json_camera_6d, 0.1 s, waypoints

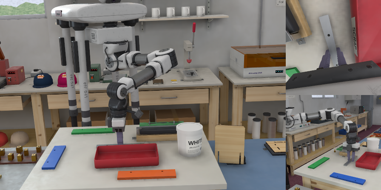R -91 199 1450, 4 96 27, 0 27 -96, 22. Camera 1422, -4 -96 -26
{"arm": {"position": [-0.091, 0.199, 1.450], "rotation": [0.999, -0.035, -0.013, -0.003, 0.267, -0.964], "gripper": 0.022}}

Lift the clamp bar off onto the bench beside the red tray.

{"arm": {"position": [-0.091, 0.200, 1.451], "rotation": [0.999, -0.033, -0.016, -0.006, 0.266, -0.964], "gripper": 0.038}}
